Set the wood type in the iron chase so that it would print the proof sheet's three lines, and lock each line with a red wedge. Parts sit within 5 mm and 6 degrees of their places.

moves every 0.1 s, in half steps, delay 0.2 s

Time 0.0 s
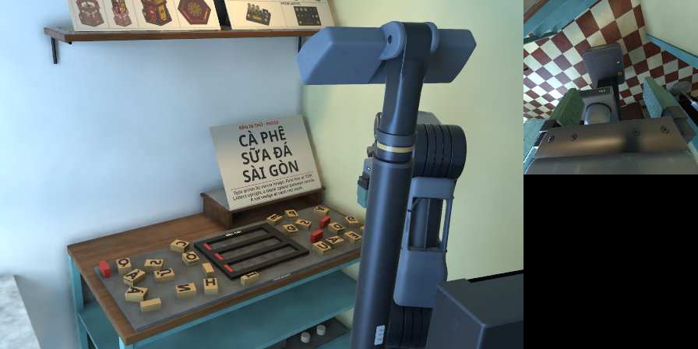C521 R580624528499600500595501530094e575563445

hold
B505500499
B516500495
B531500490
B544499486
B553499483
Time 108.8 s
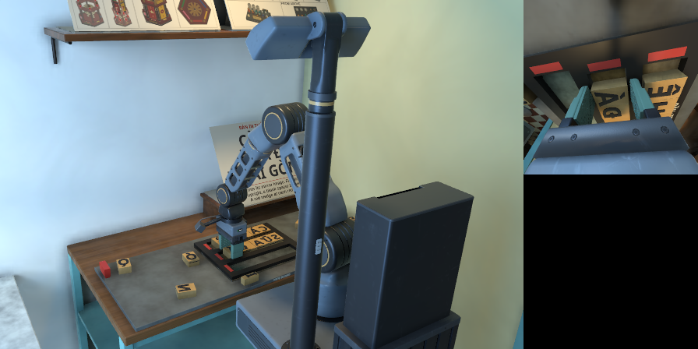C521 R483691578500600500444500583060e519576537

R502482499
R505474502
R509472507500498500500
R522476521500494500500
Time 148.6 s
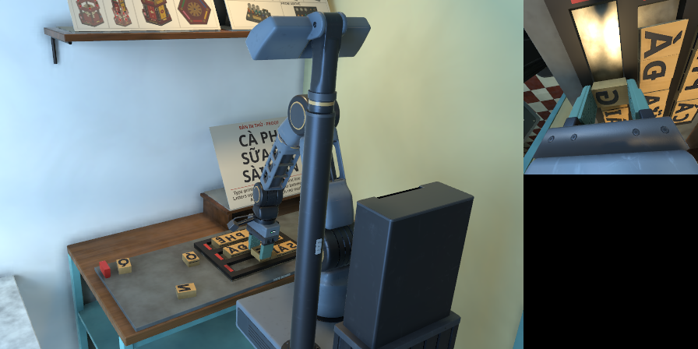C521 R506688572491600502443493582049e534568529

R504506498499502498500
R503508501496502495500
R502512504491500495500
R503510503492500497500
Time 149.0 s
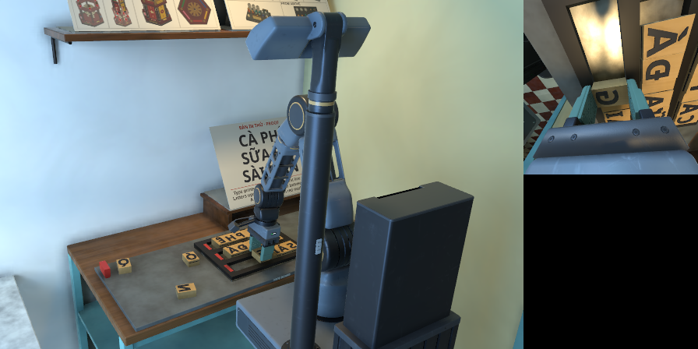C521 R506689572492600501444495583049e533569531

R504508505495500498500
R503506503497500497500
hold
hold
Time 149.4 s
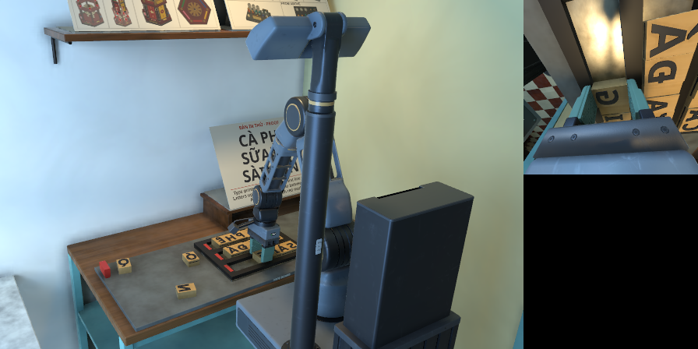C521 R507691572494600496444500583049e532570534

R500500500500500500500
hold
hold
hold
R501500502500500500511
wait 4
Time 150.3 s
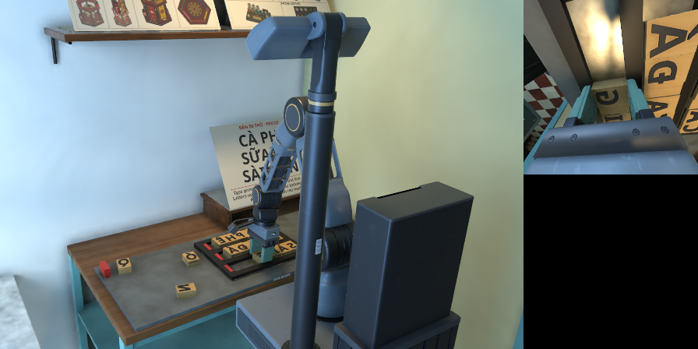C521 R507691573494600495444500583050e532570534

hold
R500498500
R502488499
R500478500
R495474498
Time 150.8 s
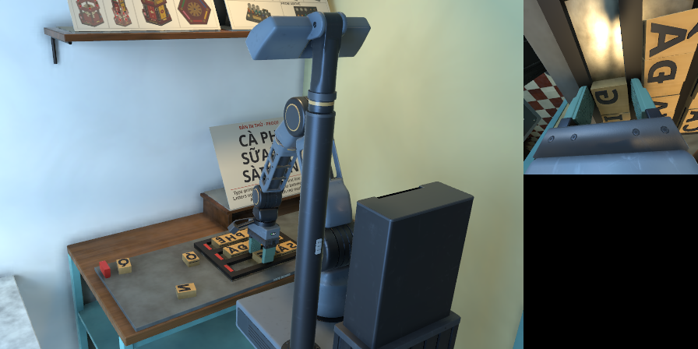C521 R507691573494600496444500583060e532570533

R482474499502500499500
R454482493501502497500
R425490490501506497500
R400494487501506497500
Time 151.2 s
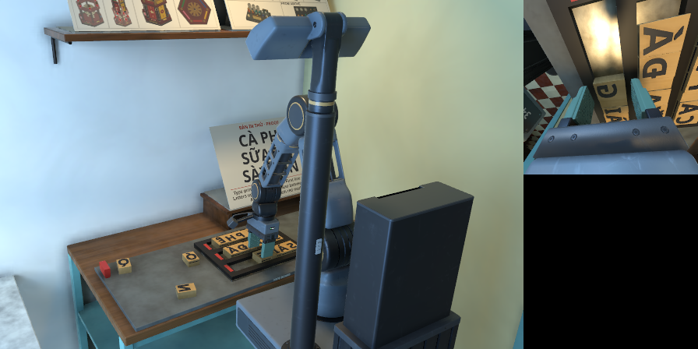C521 R505686572494600496444500583060e533568530

R385494484500506500500
R378496483500508500500
R378496483502508499500
R378496483502508499500
